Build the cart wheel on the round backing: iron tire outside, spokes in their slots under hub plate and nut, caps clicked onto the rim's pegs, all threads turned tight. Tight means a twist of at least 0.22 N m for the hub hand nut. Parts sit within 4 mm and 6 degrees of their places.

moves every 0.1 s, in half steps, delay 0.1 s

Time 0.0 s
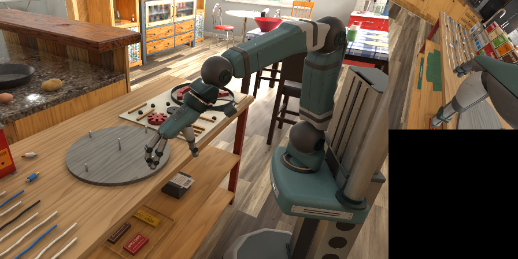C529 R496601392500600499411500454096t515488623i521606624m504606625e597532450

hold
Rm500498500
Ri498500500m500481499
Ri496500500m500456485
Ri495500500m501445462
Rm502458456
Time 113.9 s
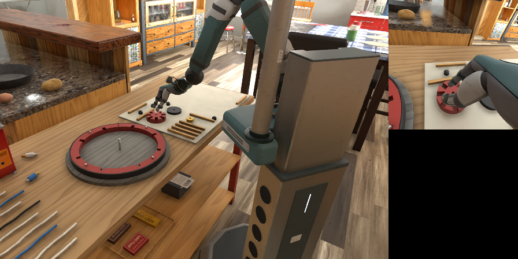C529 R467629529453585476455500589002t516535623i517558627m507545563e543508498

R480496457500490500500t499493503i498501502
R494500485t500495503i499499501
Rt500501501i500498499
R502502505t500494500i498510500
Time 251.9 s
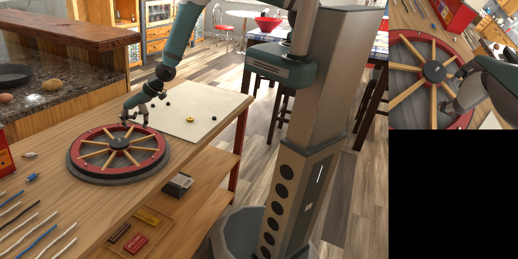C529 R456627484499600494400499494034t515513624i515580625m506543574e521497496

R593502601494530499500t500499500
R593500601493530501500t499497500
R595500601493532501500t500499500m500500501
R594502603493536501500
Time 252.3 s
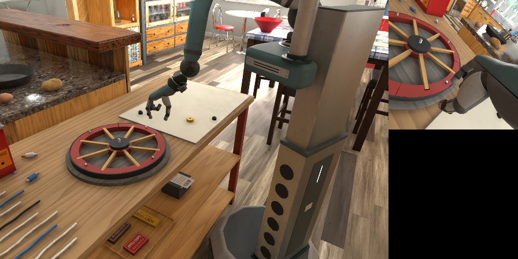C529 R475627504496599488401498516030t515516624i516577625m506544574e523490507

R594502603493538501500
R592502602493538501500
R593504601493540501500
R587510595493540501500
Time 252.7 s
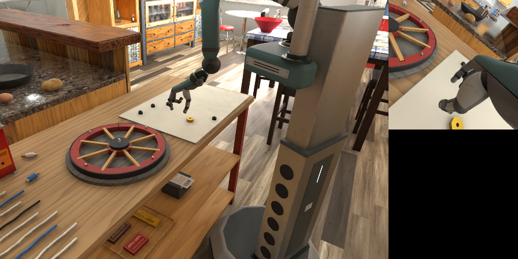C529 R495628524492598484409499542030t515516624i516578625m506544574e525488522

R561532567497528501500
R534554539500516500500
R513556518500506500500
R505542507
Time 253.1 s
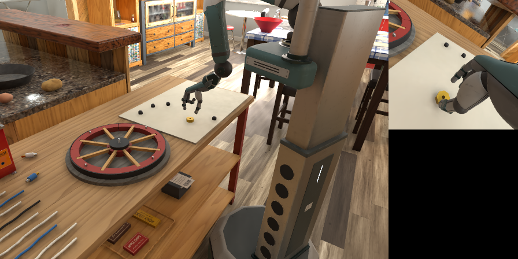C529 R506635536488598483418500558030t515516624i516578625m506544574e525496535

R501522503
hold
hold
hold
R500510500
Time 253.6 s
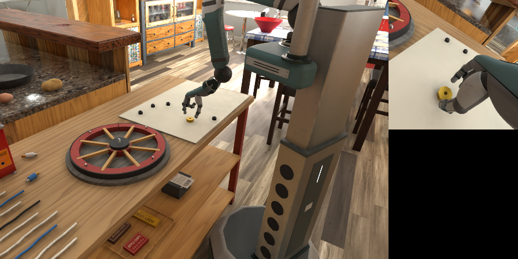C529 R506639536488598483418500558030t515516624i516578625m506544574e524502536

R500520500
R500524500
R499520502
R500516500
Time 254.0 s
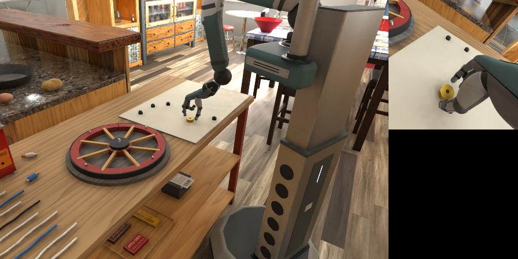C529 R506643536488598483418500558030t515516624i516578625m506544574e523505537

R500512500
hold
hold
Rt500505500i500495500
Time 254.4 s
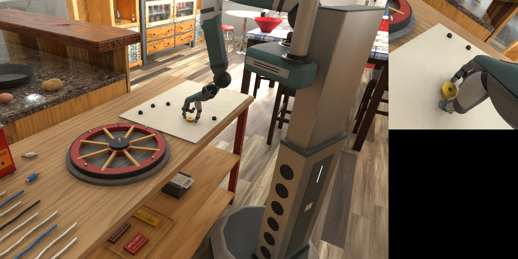C529 R505645536488598483418500558030t515516624i516578625m506544574e522508537

R502500501
Rt500505500
Rt500504500i500495500
Rt500504500
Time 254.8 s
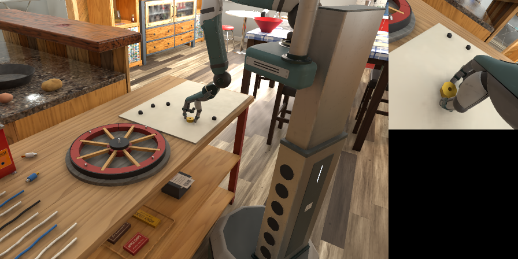C529 R506645536488598483418500558023t515520624i516573625m506544574e522508537

Ri500495500
Rt500504500i500495500
Rt499500500i500499500
Rt500507498i500493498m500500499
